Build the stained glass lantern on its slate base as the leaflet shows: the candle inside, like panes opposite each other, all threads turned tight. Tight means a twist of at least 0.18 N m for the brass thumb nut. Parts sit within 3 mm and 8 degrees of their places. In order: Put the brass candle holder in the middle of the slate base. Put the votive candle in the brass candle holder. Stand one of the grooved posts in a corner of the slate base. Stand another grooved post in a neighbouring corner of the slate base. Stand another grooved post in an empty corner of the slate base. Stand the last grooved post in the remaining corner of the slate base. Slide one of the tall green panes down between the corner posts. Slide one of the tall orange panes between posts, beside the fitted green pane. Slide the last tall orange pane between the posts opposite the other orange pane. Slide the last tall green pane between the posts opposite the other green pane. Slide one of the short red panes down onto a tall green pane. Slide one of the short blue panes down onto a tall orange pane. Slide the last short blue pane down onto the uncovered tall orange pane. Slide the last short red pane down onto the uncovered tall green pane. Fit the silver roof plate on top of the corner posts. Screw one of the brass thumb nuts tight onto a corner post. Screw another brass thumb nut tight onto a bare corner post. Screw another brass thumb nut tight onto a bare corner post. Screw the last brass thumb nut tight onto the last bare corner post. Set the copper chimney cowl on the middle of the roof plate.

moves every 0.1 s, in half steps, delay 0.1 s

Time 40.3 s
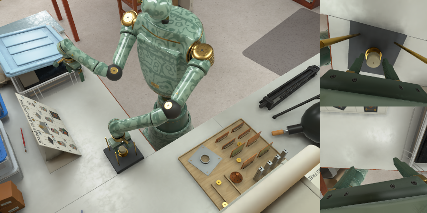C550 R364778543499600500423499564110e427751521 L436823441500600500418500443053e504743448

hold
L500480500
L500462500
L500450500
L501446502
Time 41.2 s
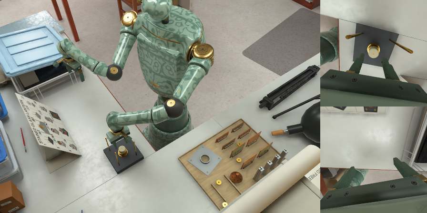C550 R364778543499600500423499564110e427751521 L436805441500600500418500443053e507732442

L503444501
L509446499
L539454493
L577466485
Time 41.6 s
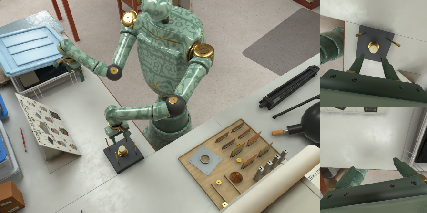C550 R364778543499600500423499564110e427751521 L438794441500600500418500443053e512725439

L610484477
L626498473
L634504473
L636504474
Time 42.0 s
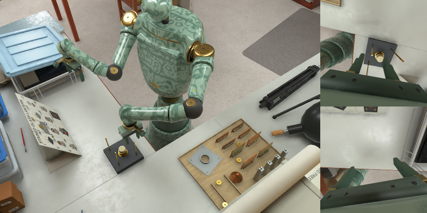C550 R364778543499600500423499564110e427751521 L461791435499600500418499443053e537723432

L636504474
L635506475
L634506473
L635504472
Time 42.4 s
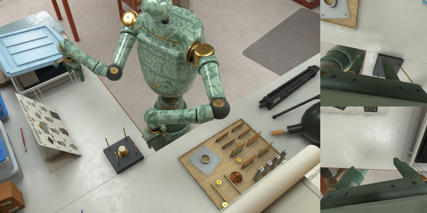C550 R364778543499600500423499564110e427751521 L490792429499600499418499443053e565722434

L635504472
L634504473
L635504475
L635504475
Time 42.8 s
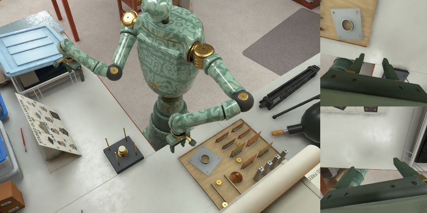C550 R364778543499600500423499564110e427751521 L518792423499600500418499443053e589719445

L634504473
L633504472
L631504473
L632502474e551494562
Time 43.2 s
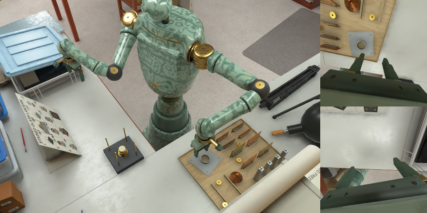C550 R364778543499600500423499564110e427751521 L547793417499600500418499443053e605717459

L632502474e542496556
L633502472e532496548
L631502473e524494539
L632504474e517498529
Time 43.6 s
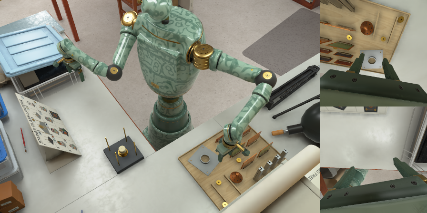C550 R364777543499600500423499564110e427751521 L576794411499600500418499443053e613716470

L633504472e509498518
L630504471e503502505
L619506476
L598510481
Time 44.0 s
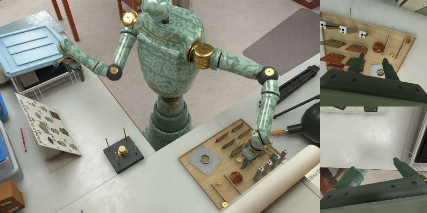C550 R364778543499600500423499564110e427751521 L604795405499600500418499443053e614716472

L559518487499502498500
L524526493
L505522497
L499512498
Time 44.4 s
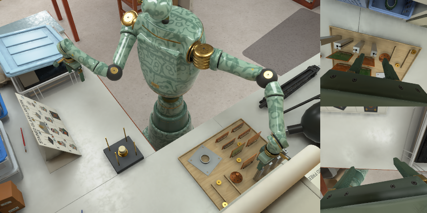C550 R364778543499600500423499564110e427751521 L615800402499600500417499444053e612717469

L498506501
hold
hold
hold
